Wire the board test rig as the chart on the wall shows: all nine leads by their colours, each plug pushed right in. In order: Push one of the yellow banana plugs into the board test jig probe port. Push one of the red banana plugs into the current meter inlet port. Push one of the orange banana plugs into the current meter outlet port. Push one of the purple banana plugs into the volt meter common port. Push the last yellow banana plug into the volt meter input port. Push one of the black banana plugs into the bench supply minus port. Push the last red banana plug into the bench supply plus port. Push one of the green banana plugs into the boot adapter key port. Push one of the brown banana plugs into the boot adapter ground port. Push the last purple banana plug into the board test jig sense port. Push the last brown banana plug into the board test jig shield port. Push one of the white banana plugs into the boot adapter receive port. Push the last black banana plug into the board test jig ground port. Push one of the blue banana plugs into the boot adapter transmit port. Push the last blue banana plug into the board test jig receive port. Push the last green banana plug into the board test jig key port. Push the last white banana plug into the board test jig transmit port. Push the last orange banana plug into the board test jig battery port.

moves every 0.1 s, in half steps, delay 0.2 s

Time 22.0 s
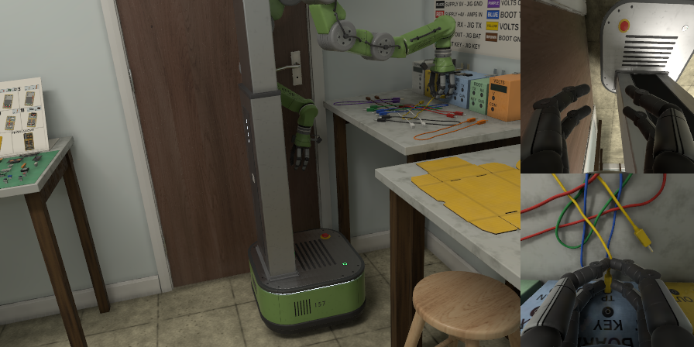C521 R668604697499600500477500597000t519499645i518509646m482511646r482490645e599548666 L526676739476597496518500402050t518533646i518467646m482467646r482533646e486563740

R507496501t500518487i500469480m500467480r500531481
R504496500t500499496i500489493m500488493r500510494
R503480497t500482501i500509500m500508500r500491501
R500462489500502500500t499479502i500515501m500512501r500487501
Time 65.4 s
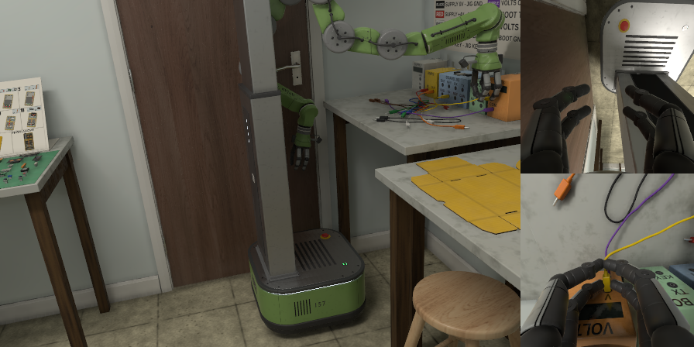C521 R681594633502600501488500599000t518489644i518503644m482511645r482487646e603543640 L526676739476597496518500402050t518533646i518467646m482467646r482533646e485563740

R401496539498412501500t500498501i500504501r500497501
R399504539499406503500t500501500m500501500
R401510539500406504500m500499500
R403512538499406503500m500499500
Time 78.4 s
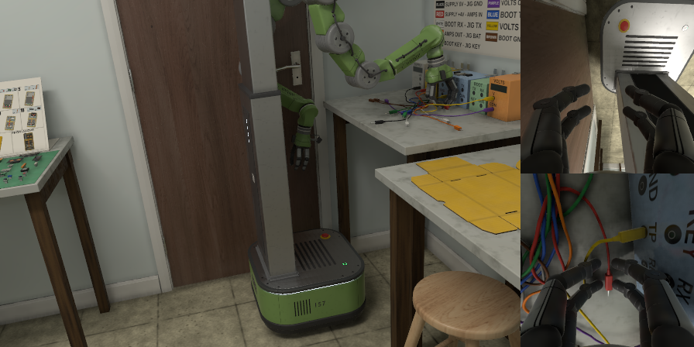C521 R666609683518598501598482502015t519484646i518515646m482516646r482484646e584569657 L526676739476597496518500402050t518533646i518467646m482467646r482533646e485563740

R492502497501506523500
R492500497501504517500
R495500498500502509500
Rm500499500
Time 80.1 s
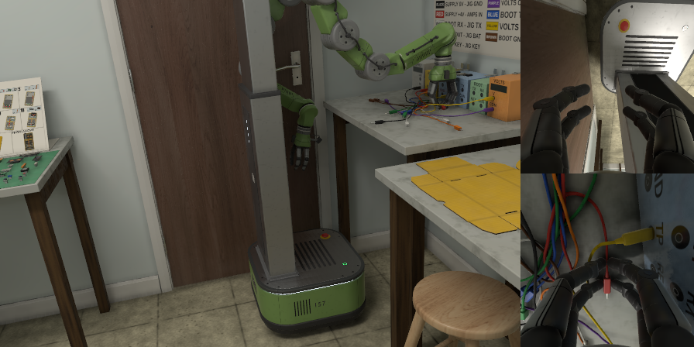C521 R664610684500600500600500497000t519492647i518508647m482513647r482486647e593564659 L526676739476597496518500402050t518533646i518467646m482467646r482533646e485563740

Rt500515493i500480490m500481492r500519492
Rt500525485i500466478m500467481r500534481
Rt500531479i500457468m500459472r500541472
hold
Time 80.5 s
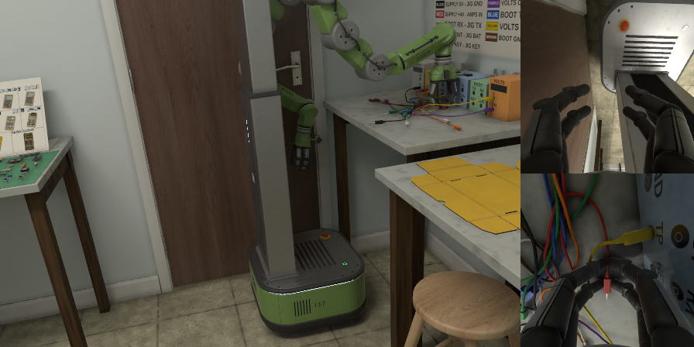C521 R664610684500600500600500497000t519495647i518507647m482512646r482488647e593564659 L526676739476597496518500402050t518533646i518467646m482467646r482533646e485563740

hold
R495486498500496500500
R490466498500490500500
R469448498500472500500
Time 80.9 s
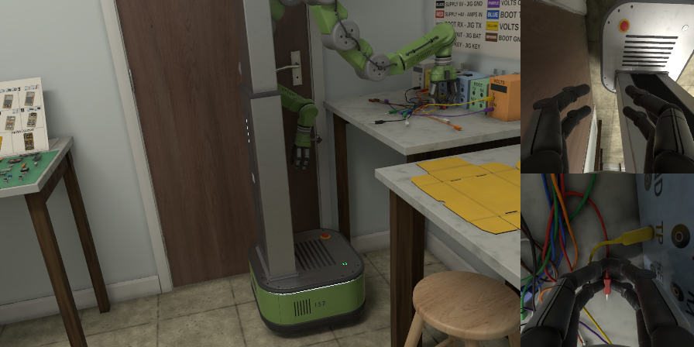C521 R664610684500600500600500497000t519497646i518505647m482510646r482489646e593564659 L526676739476597496518500402050t518533646i518467646m482467646r482533646e485563740

R437444501498452501500
R413448505500442500500e437482490 Le500502500
R406456515500440500500
R413466540499442503500
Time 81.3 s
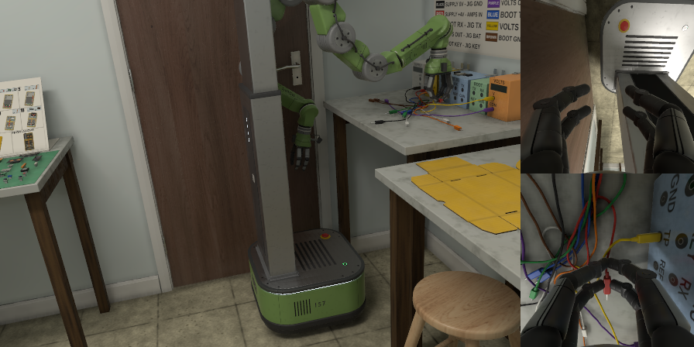C521 R660603683500600500599500511000t519497646i518506647m482510646r482489646e589564658 L526676739475597496518500402050t518533646i518467646m482467646r482533646e485563740

R429476568499442503500t499528481
R451484589499440503500
R465490600499440503500
R476492606501442502500
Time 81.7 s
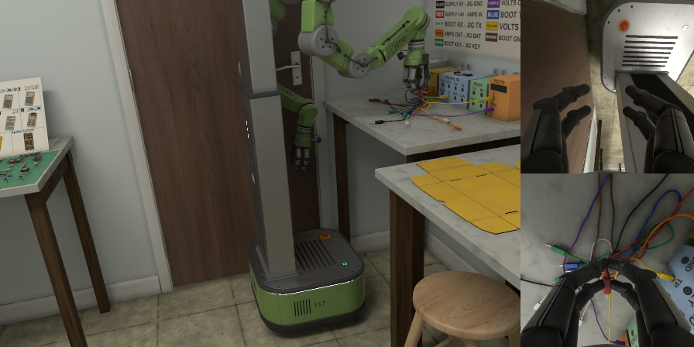C521 R640594691501600500583499556000t519497646i518506647m482510646r482489646e576559658 L526676739476597496518500402050t518533646i518467646m482467646r482533646e485564740

R483492606501442502500
R498494606501442502500
R512496604503442501500t500525483i500462472m500463476r500537476
R529498603504442498500t500519488i500470481m500471484r500530484
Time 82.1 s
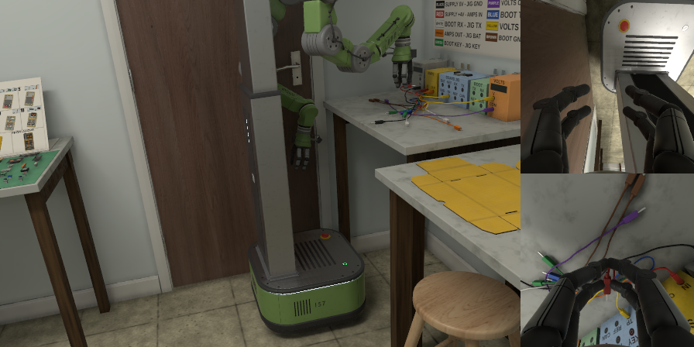C521 R635592711500600499556501583000t518497646i518506647m482510646r482489646e579556668 L526676739476597496518500402050t518533646i518467646m482467646r482533646e485564740

R539500599504440498500t500512492i500479488m500479490r500521490
R547500593504442500500t500505496i500489494m500489495r500512495
R548500581504446500500t500501498i500496498m500495498r500506498e529474536 Le506494499
R545498559504462498500t500501498i500497498
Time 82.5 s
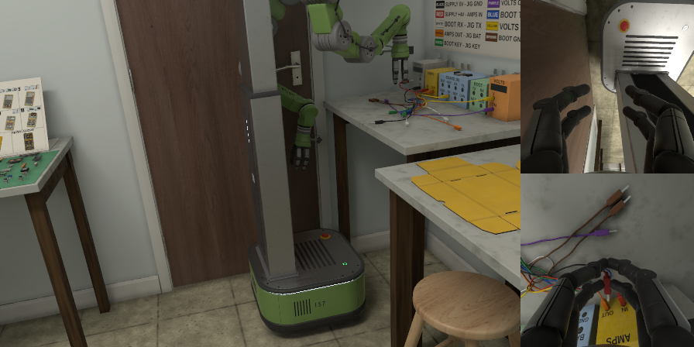C521 R640592735499600498511502599000t518496646i518506647m482510646r482488647e588549683 L526676739476597496518500402050t518533646i518467646m482467646r482533646e485563740

R540496537504480498500m500494498
R524496516504492498500
R509498500t500502499
Rt500495500i500503501m500501501r500499501
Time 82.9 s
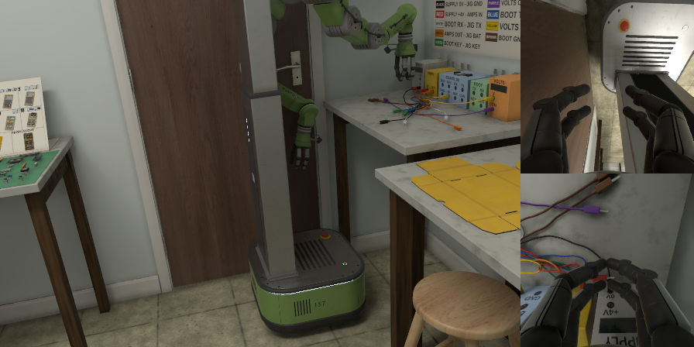C521 R649593749499600499482501598000t518493645i518506646m482507645r482492645e597540694 L526676739476597496518500402050t518533646i518467646m482467646r482533646e486563740

Rt500498500i500502501m500498501r500502501
Rt500498501m500498501
Rt500499501m500497501r500504501
Rt500500501i500499500m500497500r500503500
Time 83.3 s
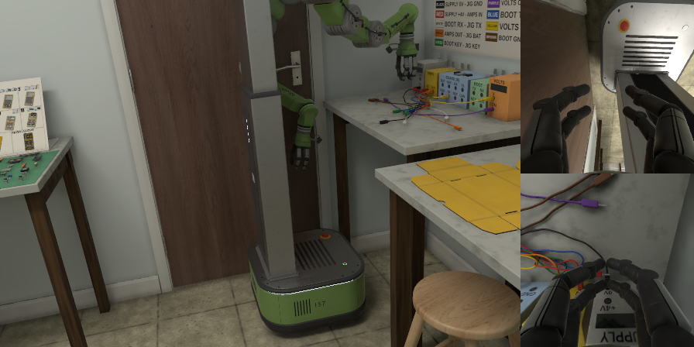C521 R650592749499600500481500598001t518490645i518507647m482507646r482492646e598539694 L526676739476597496518500402050t518533646i518467646m482467646r482533646e485563740

R498498496501496497500t500496500i500507500m500506499r500495499
R493500494500484491500t500491500i500512500m500511499r500489499
R487502490502470484500t500490500i500513500m500513500r500488500
R482504488504458479500i500508500r500491500
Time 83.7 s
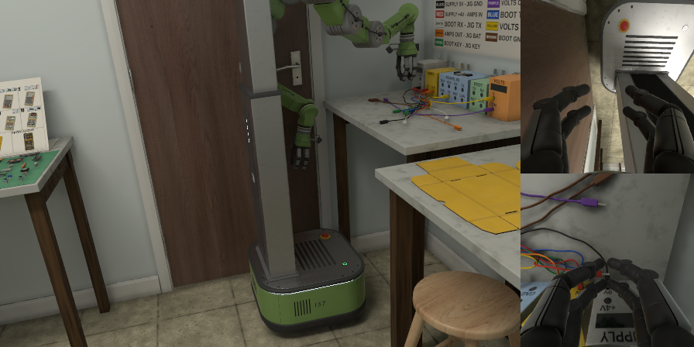C521 R651593749500600500480500598004t518489646i518509647m482507647r482492647e597540694 L526676739476597495518500402050t518533646i518467646m482467646r482533646e486563740

R481504486504450474500
R484506487505444472500
R490506487504438470500
R496508486505436467500t500501500i500499500
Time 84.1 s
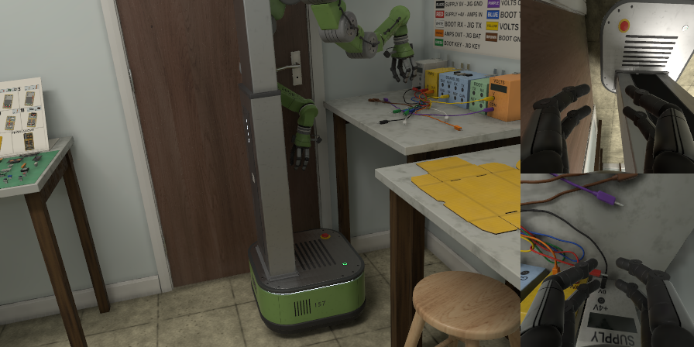C521 R648593747514599505454502589025t518479646i518521647m482520647r482481647e589550688 L526676739476597495518500402050t518533646i518467646m482467646r482533646e485563740

R503508486505436467500
R510508487505438467500
R515506489506438469500
R520508491506442469500
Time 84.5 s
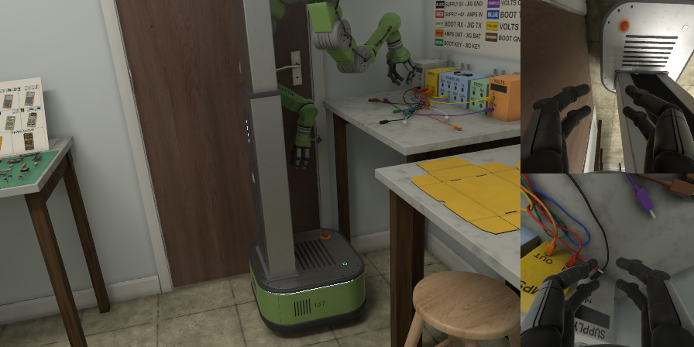C521 R648595745531593519420515559025t518480646i518520647m482520647r482480647e580560678 L526676739476597495518500402050t518533646i518467646m482467646r482533646e486563740

R523506492505448472500
R521506493505456476500
R517504495505464482500
R509502496502480490500
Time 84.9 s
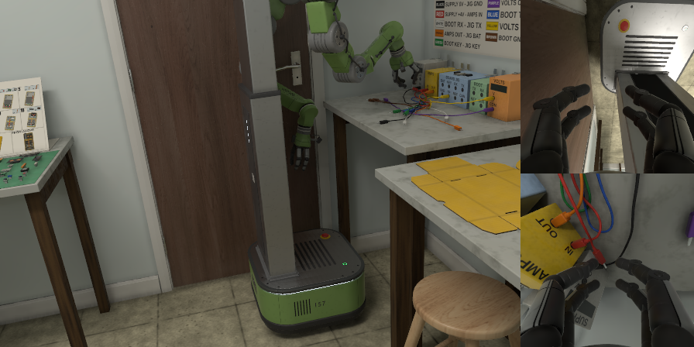C521 R651596745538585535408530526024t518480646i518520647m482520647r482480647e575566669 L526676739476597496518500402050t518533646i518467646m482467646r482533646e486563740

hold
hold
hold
hold
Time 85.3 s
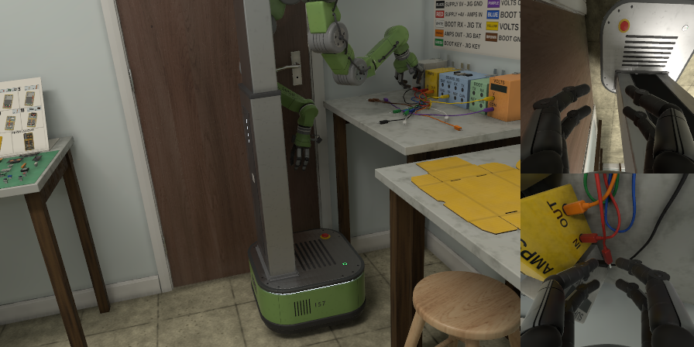C521 R654597744539580545409540507024t518480646i518520647m482520647r482480647e575567667 L526676739476597496518500402050t518533646i518467646m482467646r482533646e486563740

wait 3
R507514506504500500500
R512530512509500500500
R512530512
R508518509
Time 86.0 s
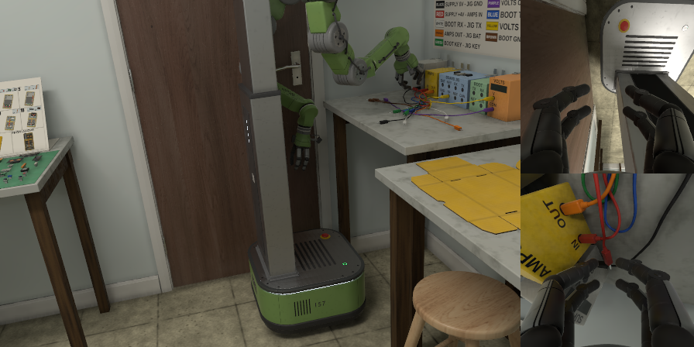C521 R655599745538580547408539508024t518480646i518520647m482520647r482480647e575567667 L526676739476597496518500402050t518533646i518467646m482467646r482533646e486563740

R504506505
hold
hold
R499500498t500502500i500497500m500496500r500503500
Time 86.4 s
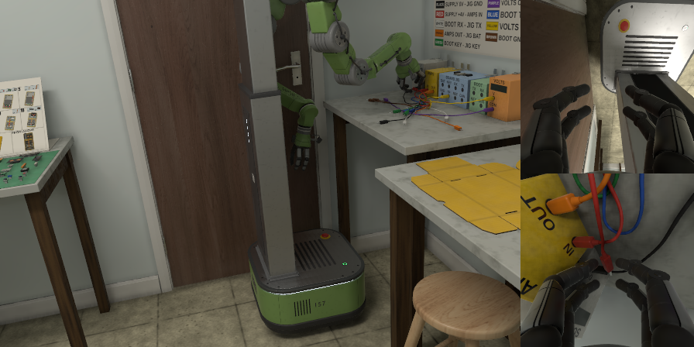C521 R657602747538579548408539509024t518480646i518520647m482520647r482480647e576568667 L526676739476597496518500402050t518533646i518467646m482467646r482533646e486563740

Rt500505500i500494500m500494500r500505500
Rm500494500
Rt500505500i500494500m500494500r500505500
Rt501500500i500499500m500494500r500505500
Rt500499500m500494499r500505500
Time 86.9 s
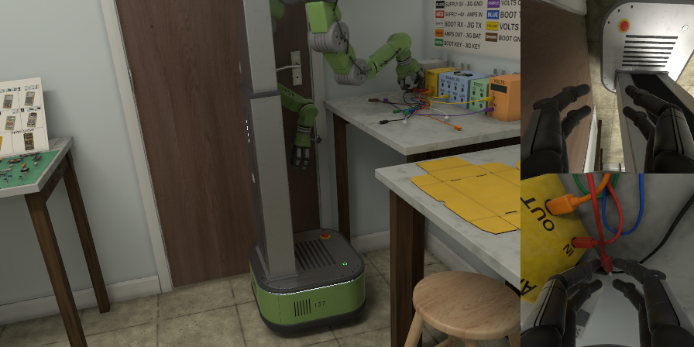C521 R657602747538579548408539509016t518484647i518515647m482515647r482485647e576568667 L526676739476597496518500402050t518533646i518467646m482467646r482533646e486563740

Rm500493499r500505500
Rm500494500r500505500
Rr500505500
Rt500501499i500498499m500499499r500501499
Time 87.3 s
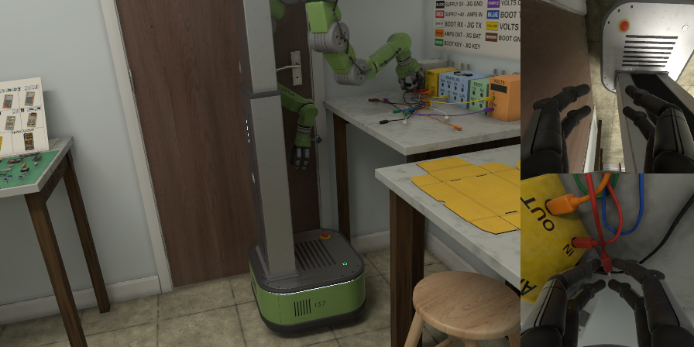C521 R657602747538579548408539509015t518484647i518515647m482507647r482490647e576568667 L526676739476597496518500402050t518533646i518467646m482467646r482533646e486563740

Rt500513495i500482492m500484491r500516491
Rt500502500i500497499m500498499r500504499
Rt500501500i500498500m500496499r500504499
Rt500512495i500482492m500480490r500520490
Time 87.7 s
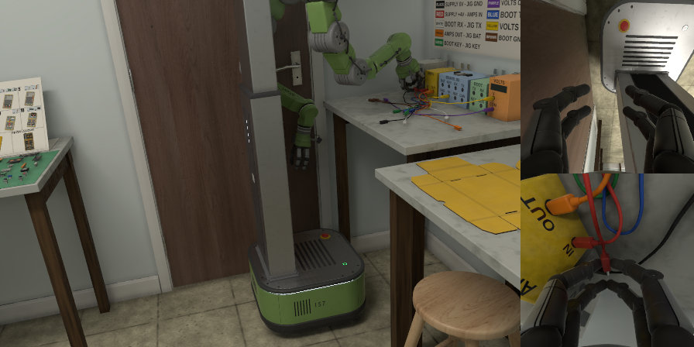C521 R657602747538579548408539509008t518487646i518511645m482505646r482493646e576568667 L526676739476597496518500402050t518533646i518467646m482467646r482533646e486563740

Rt500523487i500467480m500466476r500533477
Rt500527484i500463474m500462470r500538471
Rt500527484i500463475m500462470r500538472
R497498499m500462471
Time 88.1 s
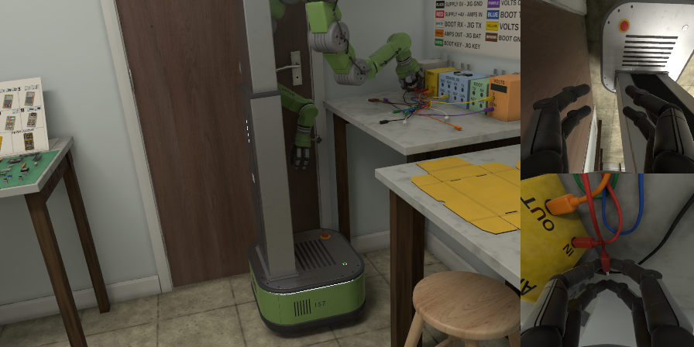C521 R657602747538579548408539509006t518488645i518510645m482504646r482494646e576568667 L526676739476597496518500402050t518533646i518467646m482467646r482533646e486563740

R495494498501496502500t500526485
R489490496500492504500
R484488494500490509500e512510502 Le500498500
R479484492497486514500
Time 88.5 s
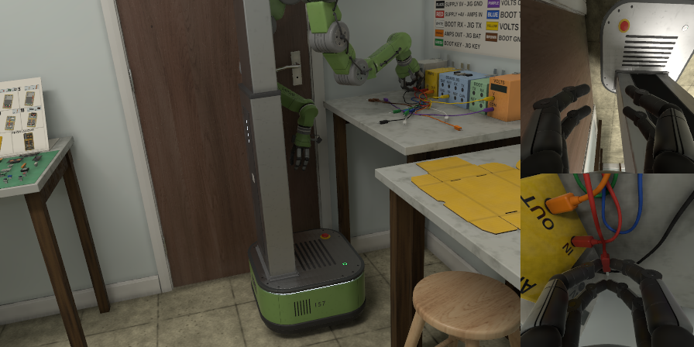C521 R657602747538579549408539508006t518488645i518509645m482503646r482494645e576568667 L526676739476597496518500402050t518533646i518467646m482467646r482533646e486563740

R479482492498486516500
R487488495
R495496498499496503500
R497498499498498501500
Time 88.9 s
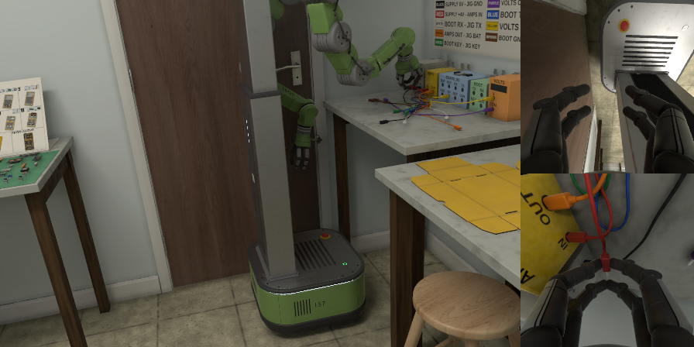C521 R652599746525582551405530499006t518488645i518509645m482503646r482494645e578568667 L526676739476597496518500402050t518533646i518467646m482467646r482533646e486563740

hold
hold
hold
hold
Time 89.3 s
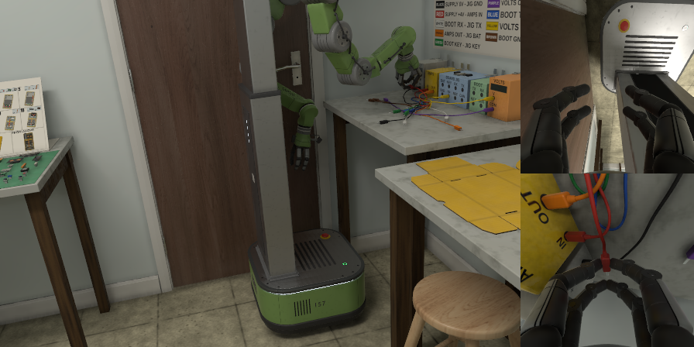C521 R652599746524583550404529498006t518488645i518509645m482503646r482494645e579568668 L526676739476597496518500402050t518533646i518467646m482467646r482533646e486563740

R487496510494494502500e508502514 Le500498500
R475492522486488504500
R470490537480486504500
R472492545480488504500
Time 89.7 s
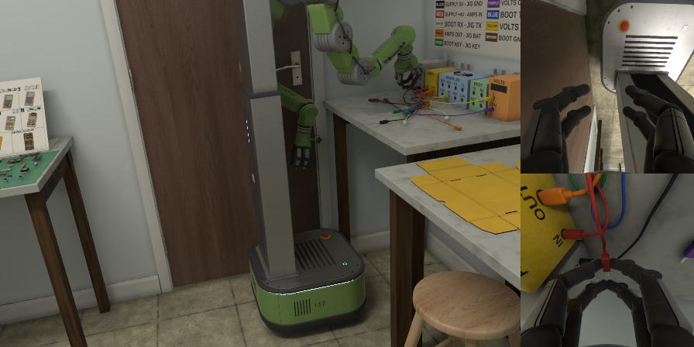C521 R650599747522585549404528494006t518488645i518509645m482503646r482494645e579568669 L526676739476597496518500402050t518533646i518467646m482467646r482533646e486562740

R475494552485490505500
R478496551488492503500
R487496534
R492496517
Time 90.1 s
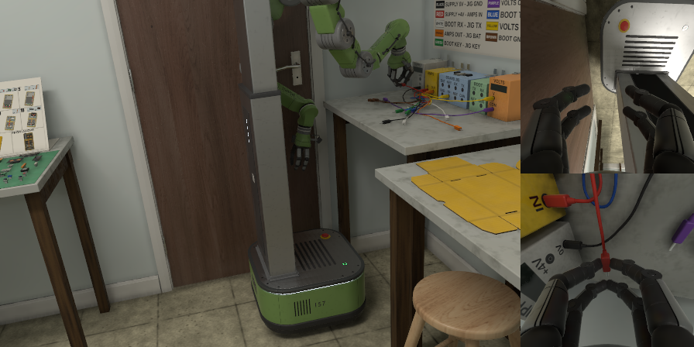C521 R645598756516591539404524483006t519488645i518509645m482503646r482494645e583563678 L526676739476597496518500402050t518533646i518467646m482467646r482533646e486562740

R496498506
hold
hold
hold
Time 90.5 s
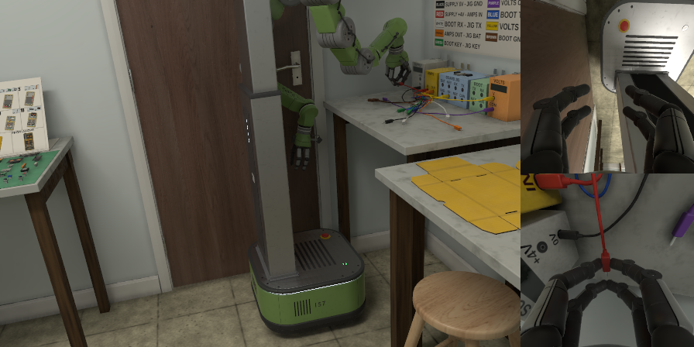C521 R644598759515592537405523482006t519488645i518509645m482503646r482494645e584561681 L526676739476597496518500402050t518533646i518467646m482467646r482533646e486562740

hold
hold
hold
hold
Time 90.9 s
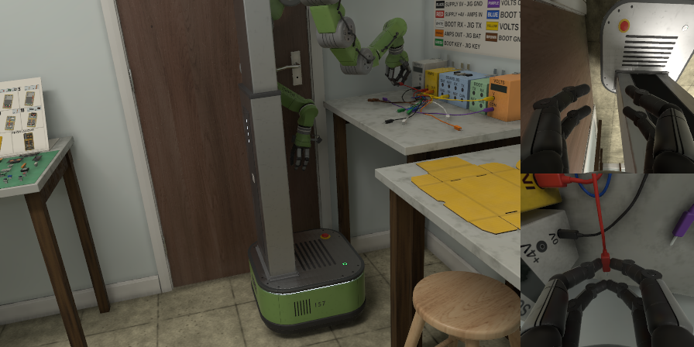C521 R644598759515591537405523482006t519488645i518509645m482503646r482494645e584561681 L526676739476597496518500402050t518533646i518467646m482467646r482533646e486562740

hold
hold
hold
hold
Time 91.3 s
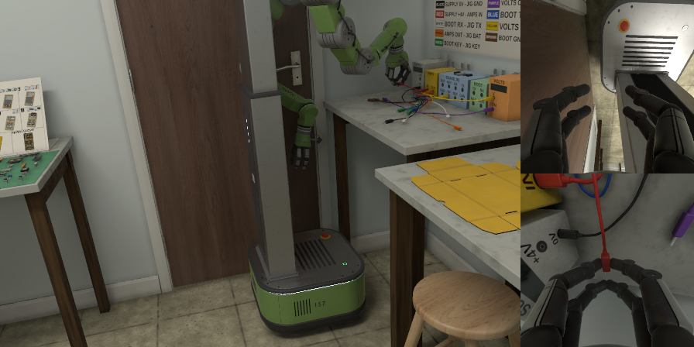C521 R644598759515591537405523482006t519488645i518509645m482503646r482494645e584561681 L526676739476597496518500402050t518533646i518467646m482467646r482533646e486562740

hold
hold
hold
hold
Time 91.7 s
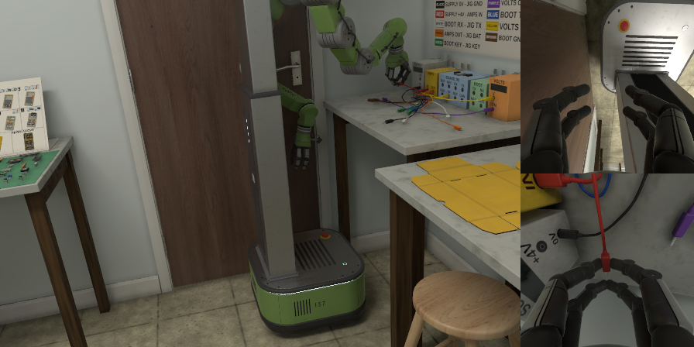C521 R644598759515591537405523482006t519488645i518509645m482503646r482494645e584561681 L526676739476597496518500402050t518533646i518467646m482467646r482533646e486562740

hold
hold
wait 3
Ri501464476
hold
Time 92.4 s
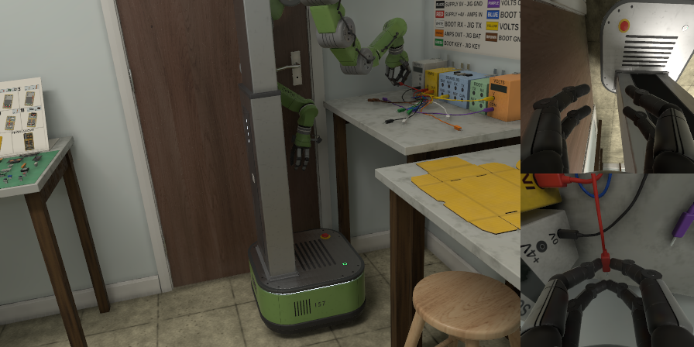C521 R644598759515591537405524482006t519488645i518509645m482503646r482494645e584561681 L526676739476597496518500402050t518533646i518467646m482467646r482533646e486562740

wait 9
Ri501464476
Ri501464476
Ri501464476
Ri501464476
Ri501464476
Ri501464476
Ri502464476
Ri502464476
Ri502464476
Ri502464476
Ri502464476
Ri502464476
Ri502464476
Ri502464476
Ri502464476
Ri502464476
Ri502464476
R498498494501498502500i502464476
R496500476500492504500i502464476
R490504452496484506500i502464476
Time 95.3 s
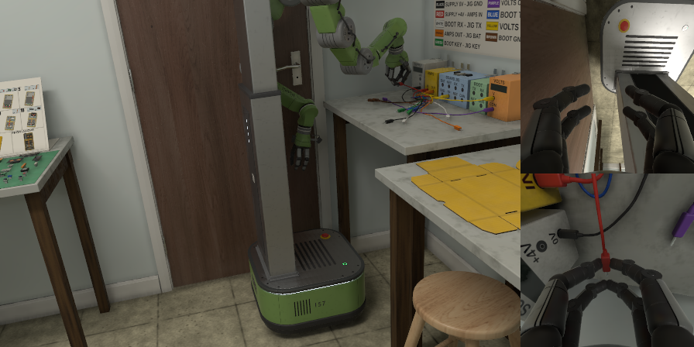C521 R644598759515591537405523482006t519488645i518509645m482503646r482494645e584561681 L526676739476597496518500402050t518533646i518467646m482467646r482533646e486562740

R479512433492476506500i502464476
R471518423490470507500i502464476
R465526424488466507500i502464476
R464530433488464507500i502464476
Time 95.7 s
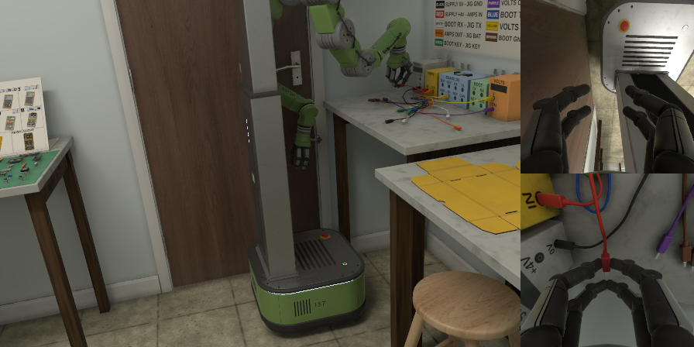C521 R642599751508593536406520471006t519488645i518509645m482503646r482494645e584563677 L526676739476597495518500402050t518533646i518467646m482467646r482533646e486562740

R470534446488470507500t499527484i502464476
R479530461492478506500i502464476
R488522477494488507500i502464476
R495514489i502464476
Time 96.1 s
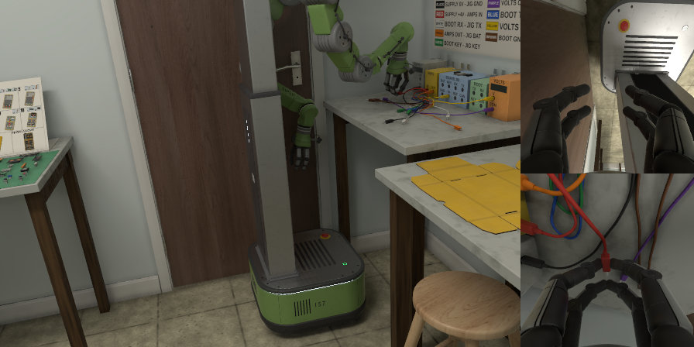C521 R635605737496596529415512448006t518488645i518509645m482503646r482494645e581566671 L526676739476597496518500402050t518533646i518467646m482467646r482533646e486562740

R500504496497498503500i502464476
R498500496498500501500i502464476
R499498498i502464476
Ri502464476
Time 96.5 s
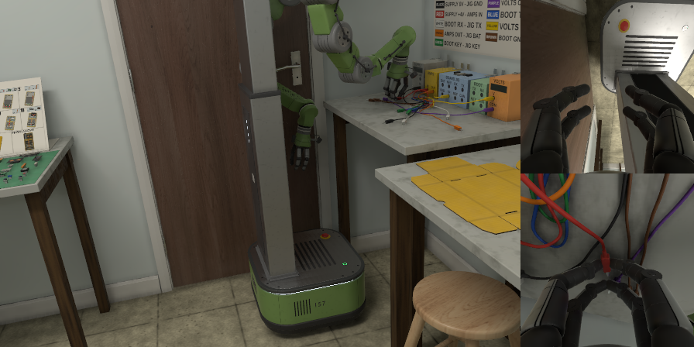C521 R633609734491596526418508443006t518488645i518510645m482503646r482494645e581566670 L526676739476597496518500402050t518533646i518467646m482467646r482533646e486562740

Rt500518491i501475486m500473483r500527484
Rt500504498i500493498m500493497r500507497
Rt500499500i500501500m500501500r500499500
Rt500499500i500501500m500501500r500499500
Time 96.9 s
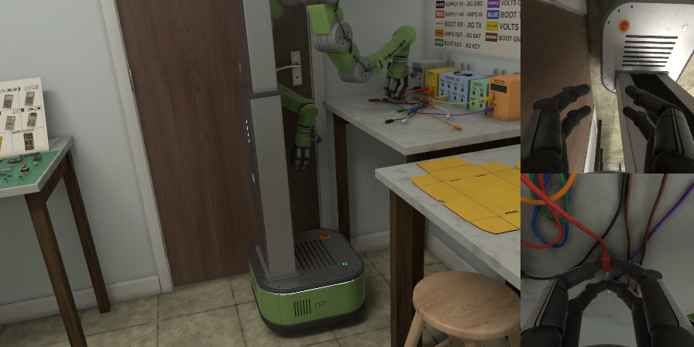C521 R633608734492596525418508443006t518488645i518510645m482504646r482494645e581566670 L526676739476597496518500402050t518533646i518467646m482467646r482533646e486562740

Rt500499499i500501499m500501499r500499499
Rt500498499i500501499m500501499r500499499
Rt500493500i500507500m500509500r500491500
Rt501491502i500509501m500514501r500489501
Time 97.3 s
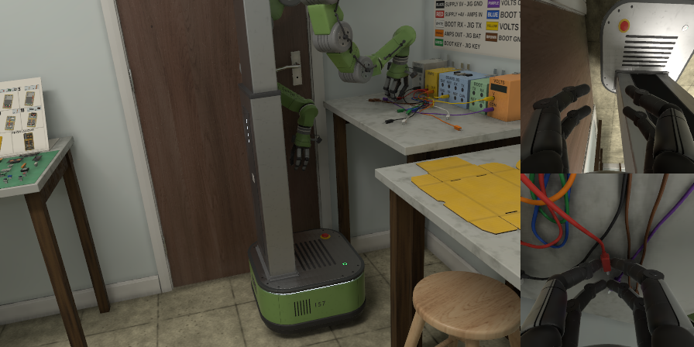C521 R633608734492596525418508444011t518486645i518512646m482506646r482492646e581566670 L526676739476597496518500402050t518533646i518467646m482467646r482533646e486562740

Rt501494502i500507501r500490501
Rt500498501
Rt500502500m500505500r500497500
R499496498m500505500
